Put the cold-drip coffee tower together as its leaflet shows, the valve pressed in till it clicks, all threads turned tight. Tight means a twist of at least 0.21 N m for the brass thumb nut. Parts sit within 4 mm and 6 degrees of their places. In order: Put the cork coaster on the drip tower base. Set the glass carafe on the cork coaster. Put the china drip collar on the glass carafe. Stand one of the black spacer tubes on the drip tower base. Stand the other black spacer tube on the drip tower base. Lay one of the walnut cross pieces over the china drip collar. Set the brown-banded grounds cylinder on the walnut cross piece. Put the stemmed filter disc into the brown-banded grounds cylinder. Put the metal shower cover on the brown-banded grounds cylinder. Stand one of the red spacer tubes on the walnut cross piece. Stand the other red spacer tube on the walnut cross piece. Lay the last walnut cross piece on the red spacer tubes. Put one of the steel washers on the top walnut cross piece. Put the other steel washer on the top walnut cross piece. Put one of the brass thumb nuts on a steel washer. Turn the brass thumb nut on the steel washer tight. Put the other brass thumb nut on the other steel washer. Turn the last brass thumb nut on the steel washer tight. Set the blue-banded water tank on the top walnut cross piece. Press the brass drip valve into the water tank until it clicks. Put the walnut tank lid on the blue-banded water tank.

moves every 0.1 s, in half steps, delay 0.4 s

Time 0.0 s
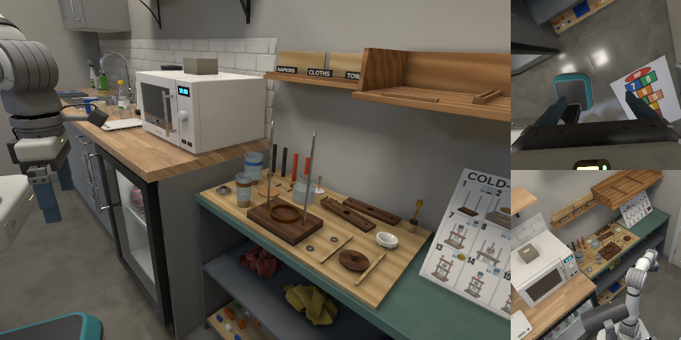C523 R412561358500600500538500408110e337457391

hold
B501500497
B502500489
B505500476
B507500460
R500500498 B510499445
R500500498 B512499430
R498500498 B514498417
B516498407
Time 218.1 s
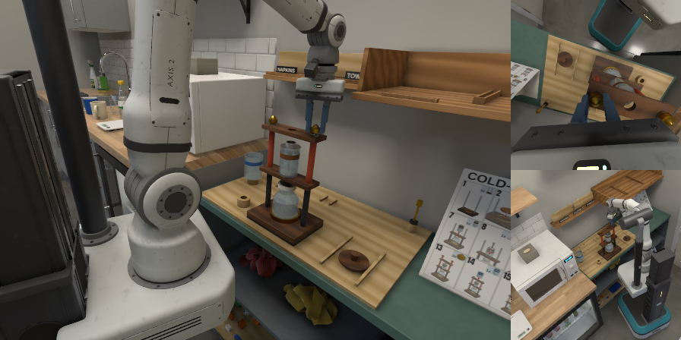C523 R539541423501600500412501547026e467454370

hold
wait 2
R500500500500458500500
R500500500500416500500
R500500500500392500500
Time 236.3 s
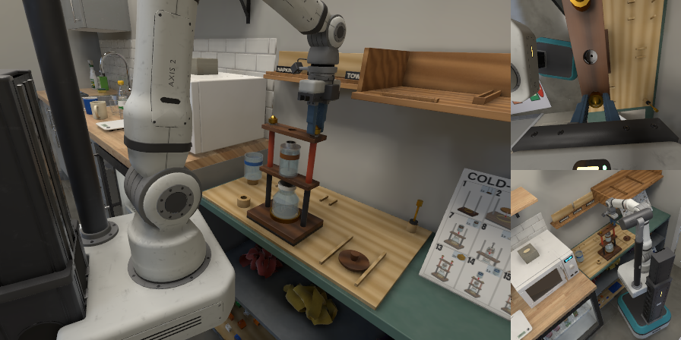C523 R539541423500600499582500558026e468454370

R498500500500610498500
R498500500502610500500
R498500502502610500500
R498500502502610500500
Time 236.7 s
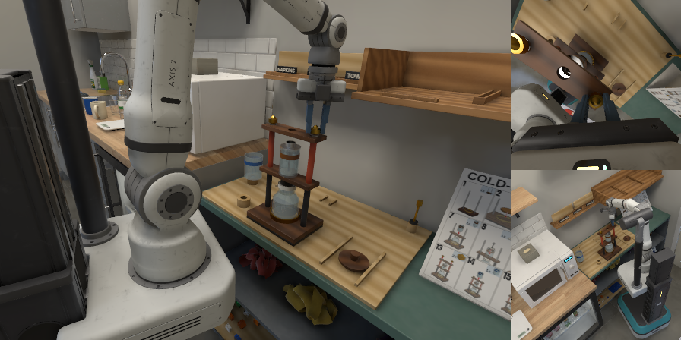C523 R539541423500600499597500476026e468454370

R498500502500610500500
R498500502500610500500
R498500502502610498500
R498500502502610498500
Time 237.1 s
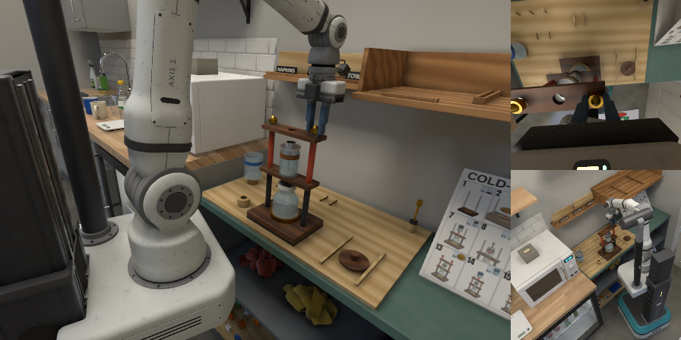C523 R539541423500600500554500416026e468454370

R498500502502610498500
R498500502502610500500
R498500502502610500500
R498500502502610500500
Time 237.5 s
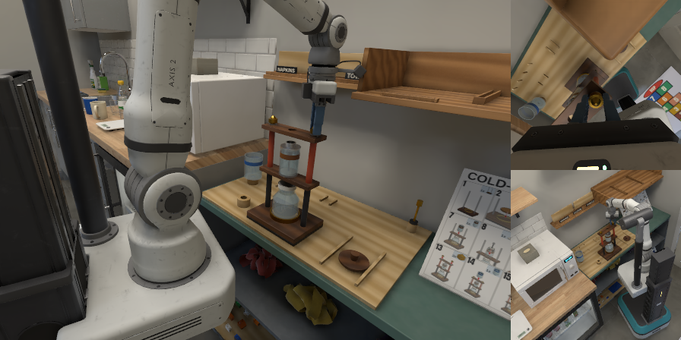C523 R539542423501600500481500402026e468454370

R498500502502610498500
R498500502502610498500
R500500502502610498500
R500500502502610498500
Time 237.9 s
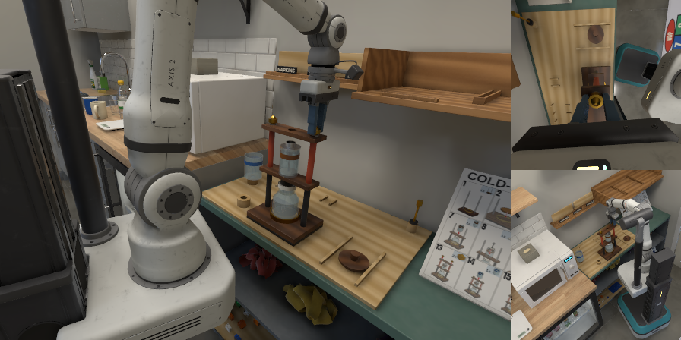C523 R539542423501600500418500442026e468454370

R500500502500604498510
R500500502500568498500
hold
R500498500502504500500
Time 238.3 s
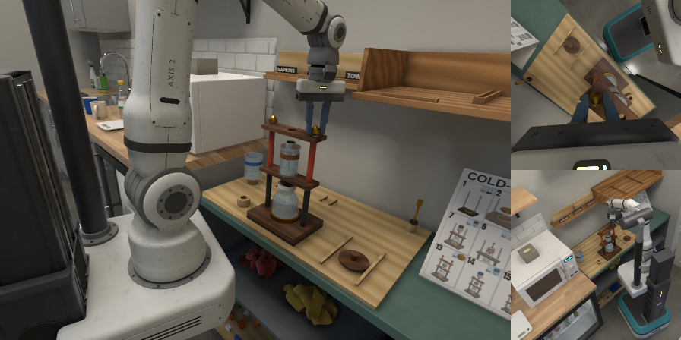C523 R539542423501600500400501505026e468454370

hold
R500500500500500500500
hold
hold
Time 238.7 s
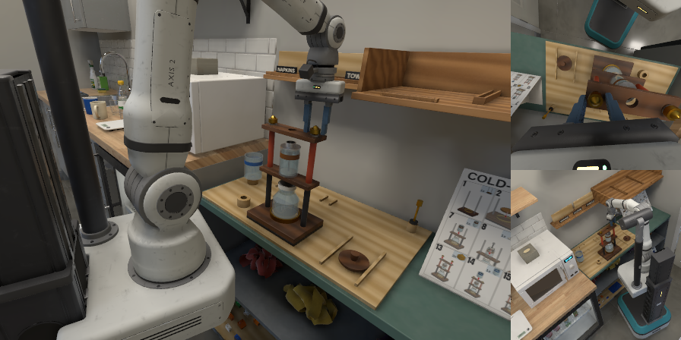C523 R539542424501600499414501552036e468454370

hold
R500500500500458500500
R500500500500416500500
R500498500500392500500
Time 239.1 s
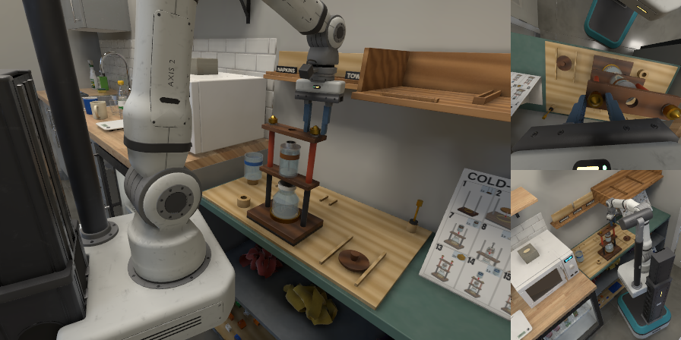C523 R539542423501600500415501552036e468454370

R500498500498390500500
R500500500498390502500
R500500500500390502500
R500500500500390502500
